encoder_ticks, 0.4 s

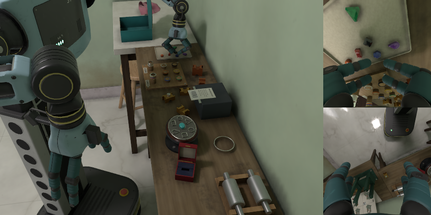R joints 6 104 1 128 -75 87 127, 353 -341 264, 0 0 -100, 0 100 0, 112, tips 19 -66 131, 19 66 131, -19 66 131, -19 -66 131. L joints 82 100 -119 87 -70 58 -23, 279 544 23, 0 -25 -97, 100 1 0, 21, tips 19 18 109, 19 -18 110, -19 -18 109, -19 18 109. Torso joints 759. Base. Camera 620 -629 717, -26 72 -64, 95 32 -1
2112,3227,2057,3502,1192,3035,3491,112,19,-66,131,19,66,131,-19,66,131,-19,-66,131,2984,3183,695,3040,1252,2710,1789,21,19,18,109,19,-18,110,-19,-18,109,-19,18,109,759,0,0,2048

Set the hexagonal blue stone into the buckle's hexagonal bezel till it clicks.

2113,3227,2056,3503,1192,3036,3491,112,19,-66,131,19,66,131,-19,66,131,-19,-66,131,2970,3157,668,3018,1283,2668,1791,21,19,19,109,19,-19,109,-19,-18,109,-19,18,109,759,0,0,2048
